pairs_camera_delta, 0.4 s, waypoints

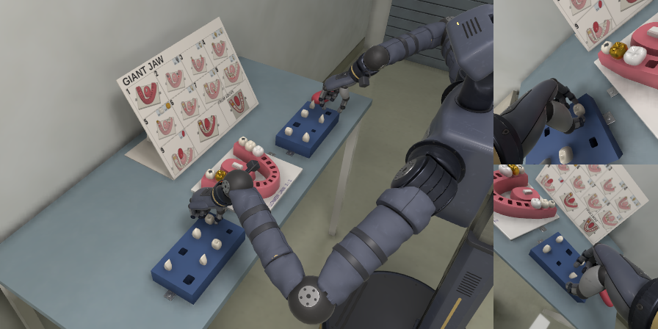R 280 -187 1510, -1 73 68, -95 -21 22, 21, tips 15 21 125, 15 72 125, 7 44 74, -10 40 66, -21 39 60. L -102 144 1256, -1 74 68, 84 37 -39, 15, tips 15 -25 124, 15 -68 125, 7 -43 74, -10 -40 66, -21 -39 60. Base. Camera 1020, 1 -74 -68

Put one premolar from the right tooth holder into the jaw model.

R: grip=+1 thumb thumb_x=+0 thumb_y=-1 thumb_z=+0 index index_x=+0 index_y=+1 index_z=+0 middle middle_x=+0 middle_y=+0 middle_z=+0 little little_x=-1 little_y=+0 little_z=-1 | L: position x=+0 y=+2 z=+2 rotation rx=+0.0 ry=-0.1 rz=+0.1 grip=-4 thumb thumb_x=+0 thumb_y=-3 thumb_z=+0 index index_x=+1 index_y=+4 index_z=-1 middle middle_x=+0 middle_y=+0 middle_z=+0 little little_x=+1 little_y=+0 little_z=+0 | base forward=+0 left=+0 turn_left=+0.0
